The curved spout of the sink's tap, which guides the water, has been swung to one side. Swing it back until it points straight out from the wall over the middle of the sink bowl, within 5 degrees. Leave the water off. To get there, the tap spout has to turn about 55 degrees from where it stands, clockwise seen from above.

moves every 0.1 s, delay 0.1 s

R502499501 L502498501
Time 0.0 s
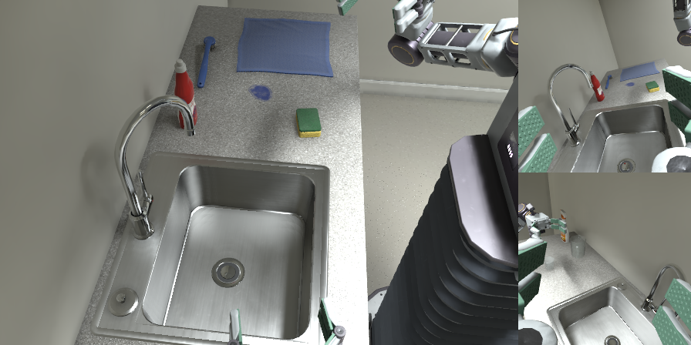C550 R545611437435529430431518571112e601682522 L509656320484507598599502516112e605702270

R499501501
R495505502501502499500
R486513505502504498500 L501499500
R477521509504505497493
R469528512505506496500
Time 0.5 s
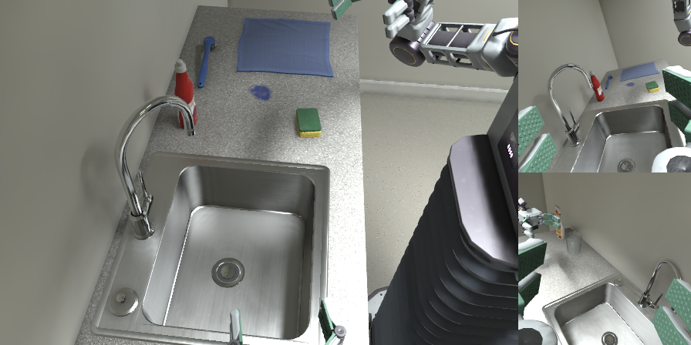C550 R542614438434531432433518573112e603683522 L509656320484507598599502516112e605702270

R464533514505508496492
R461536515506509496500
R461537515506508496492e504504499
R461536516506508495500e500504498
R460536516505508495491e498503497
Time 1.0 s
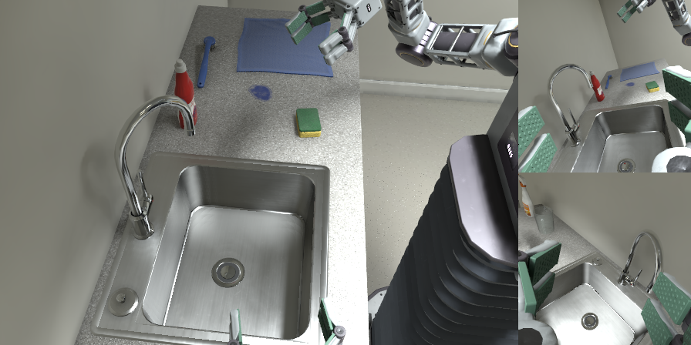C550 R521634445429544446446514583092e607685523 L509656320484507598599502516112e605702270

R460536515506509496500e495502496
R460536515506509496492
R460536514506509496500
R460536512506509496494
R460536510506509495500
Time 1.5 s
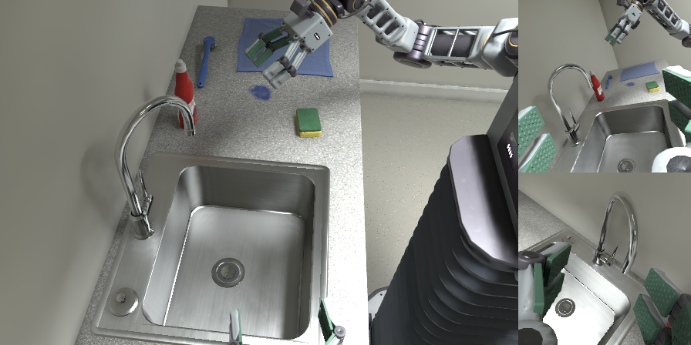C550 R499654452426555462460509591075e605686521 L509656320484507598599502516112e605702270

R459536508506509495500
R463533505506509496500
R470527502505508497500
R479517500504506497500
R487509499503504498497
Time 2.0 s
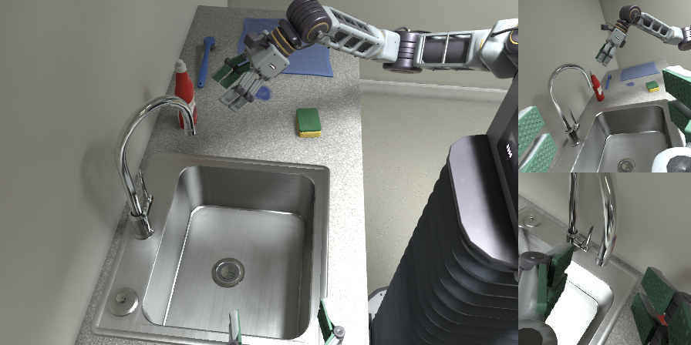C550 R480672454426564479474502596072e596687514 L509656319484507598599502516112e605702270

R494504499
hold
hold
hold
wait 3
R502497501
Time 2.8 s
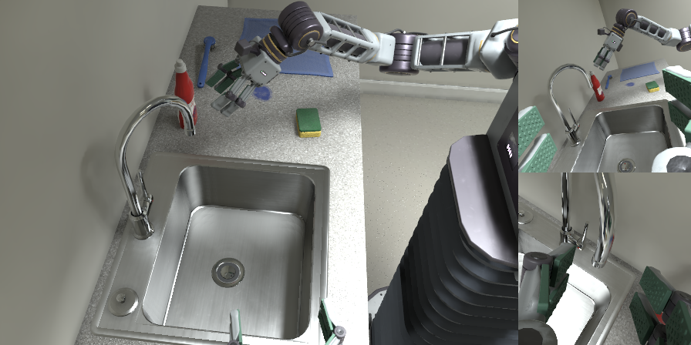C550 R477674454427566482476500597069e593687512 L509656319484507598599502516112e605702270

R503497502
hold
hold
hold
R496503499
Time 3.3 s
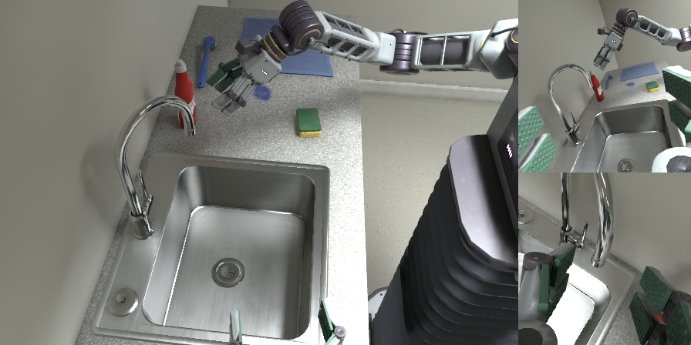C550 R478674454427566482476500597069e593686512 L509656319484507598599502516112e605702270

R489509497500501500495
R482516495
R477520493500500500491
R474523493
R474522493500500501496
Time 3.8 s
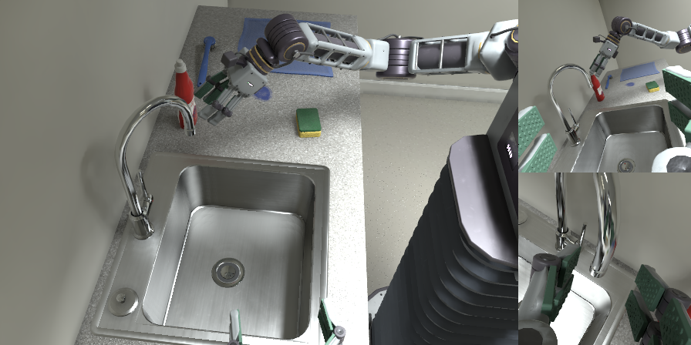C550 R469681451427566482476500597060e590688508 L509656319484507598599502516112e605702270

R477520494
R481517495500500501484
R487512497
R493506499
R498502500
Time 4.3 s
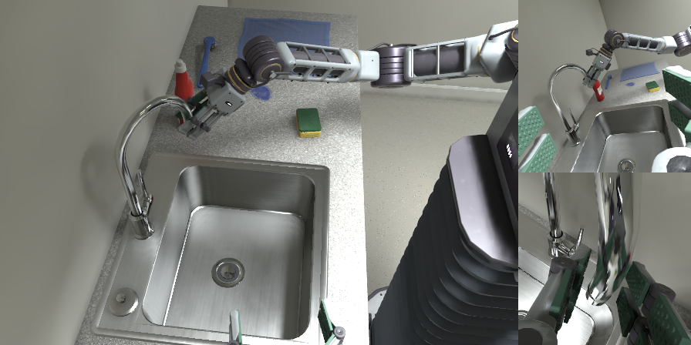C550 R458691448427566482477500597040e585689502 L509656319484507598599502516112e605702270

hold
hold
R501499501500500500479
hold
hold
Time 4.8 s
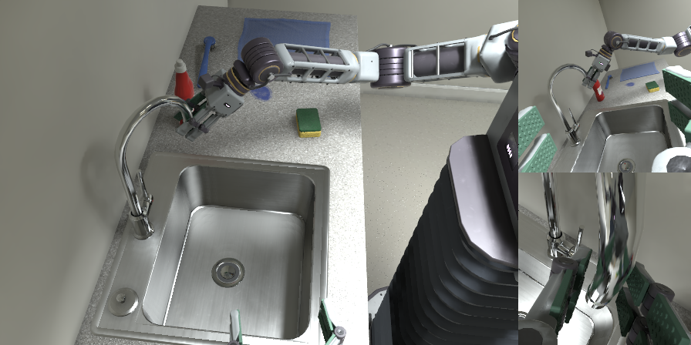C550 R458691448426565482476500597039e585689501 L509656319484507598599502516112e605702270

hold
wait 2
R504498499500501500500
R508498496500502500500
R514498489500503500500e501507494
R519498482499504500500
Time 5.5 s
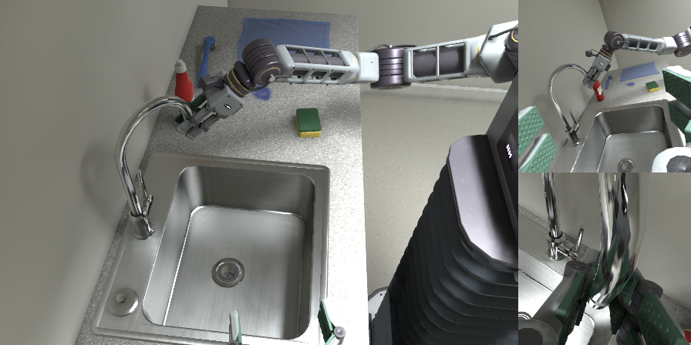C550 R458691447426566483478500597022e585690501 L509656319484507598599502516112e605702270

R522498476499505500500
R522498471499505500500
R521498467500505500500
R518498465500505500500e491501487
R515498464500505500500e486491492
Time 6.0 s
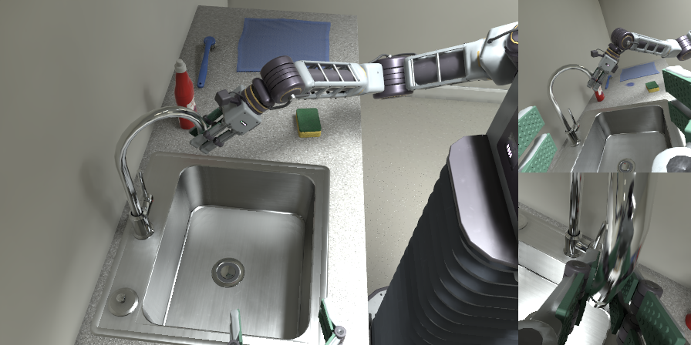C550 R468691437425566490486500599023e585694496 L509656319484507598599502516112e605703270

R511498464499506500500e482483494
R508498463499506500500e479479492
R506499464499505500500e477478489
R504499469499504500500e479480489
R502499476500503500500e483483490
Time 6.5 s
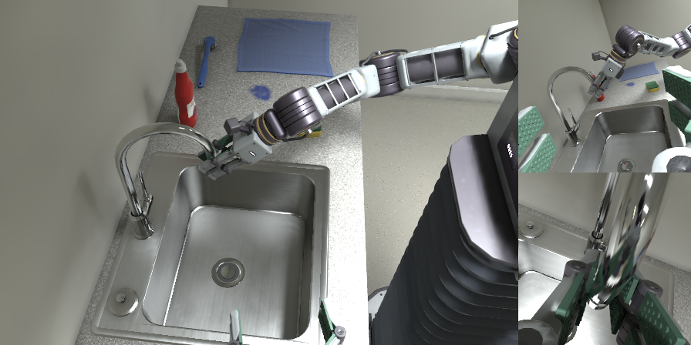C550 R474691416424566499499500600023e576686492 L509656319484507598599502516112e605702270

R501499484500502500500e487486492
R501499491e492490495
R501499497499500500500e496495498
hold
hold
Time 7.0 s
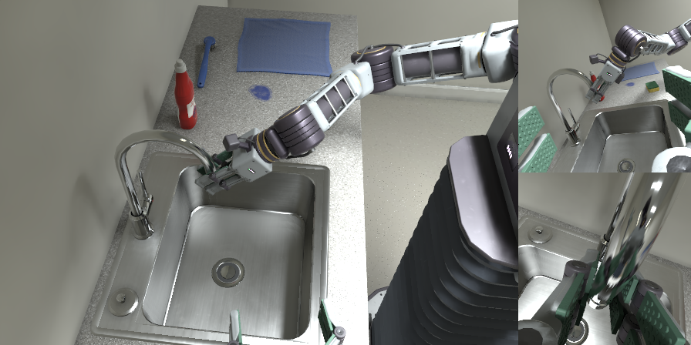C550 R474691408424565502503500600023e571680488 L509656319484507598599502516112e605702270

hold
R501499501500500500522
hold
hold
hold
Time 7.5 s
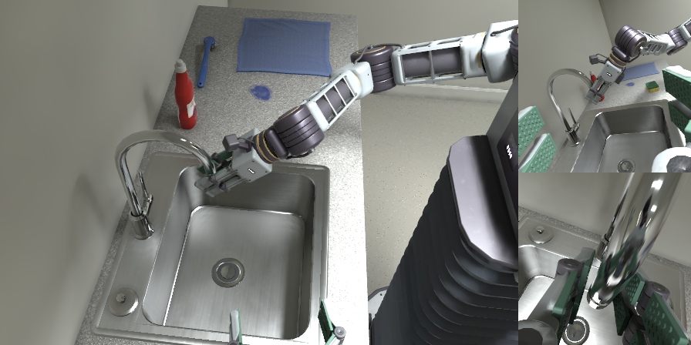C550 R474691408425566502503500600041e571680488 L509656319484507598599502516112e605703270

R502497501500500500522
R507494501e498492504
R514488500500500500535e496483509
R525480500e496473517
R536475499500500500534e498477516
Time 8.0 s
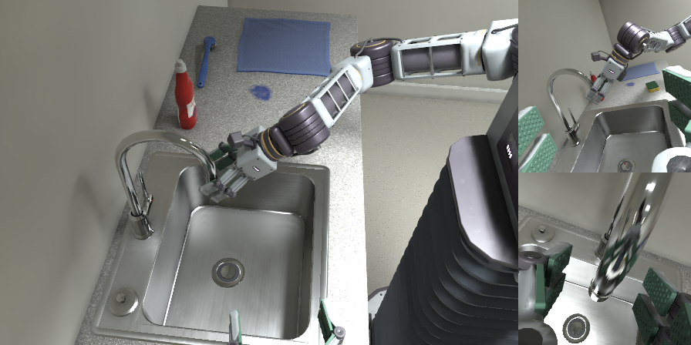C550 R477690408425566502503500600075e570677491 L509656319484507598599502516112e605702270

R544474499
R547477498500500500516e501489509
R547479497e499481511
R545483497e498477511
R536489498500500499500e498478508
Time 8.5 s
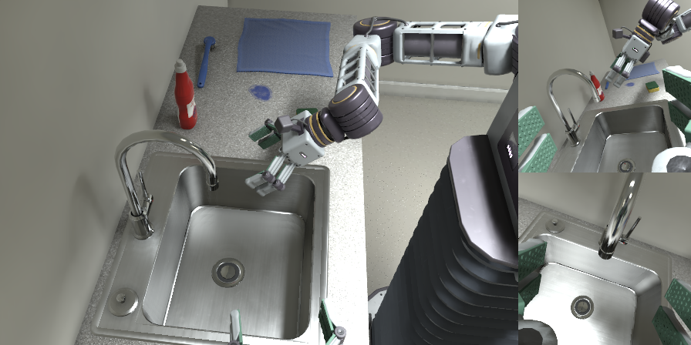C550 R500677406424565502502500600112e570667498 L509656319484507598599502516112e605702270

R524494500e498480505
R512496500e498487503
hold
R501499501
hold
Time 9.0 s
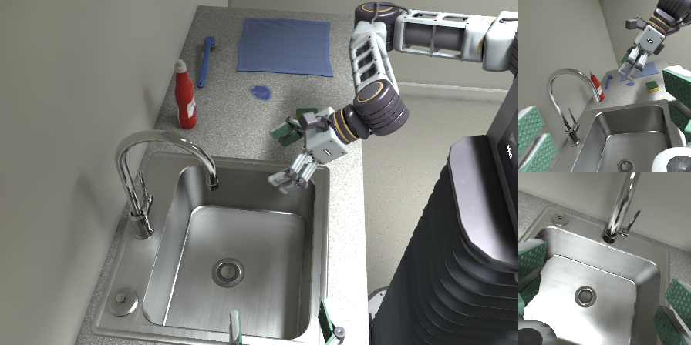C550 R508675406424565502503500600112e570659501 L509657319484507598599502516112e605703270

hold
hold
hold
hold
hold
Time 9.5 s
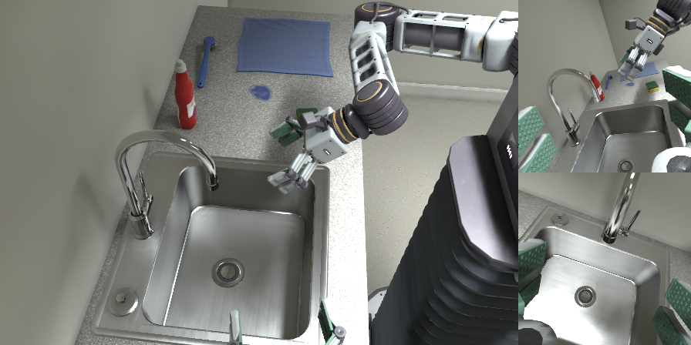C550 R508675406424565502503500600112e570659501 L509656319484507598599502516112e605703270

hold
hold
hold
hold
hold
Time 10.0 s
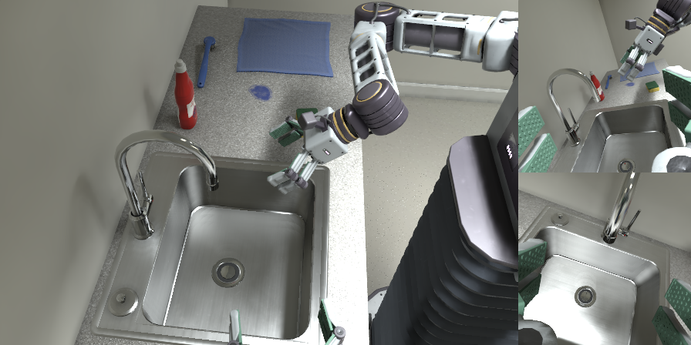C550 R508675406424565502503500600112e570659501 L509656319484507598599502516112e605703270

done
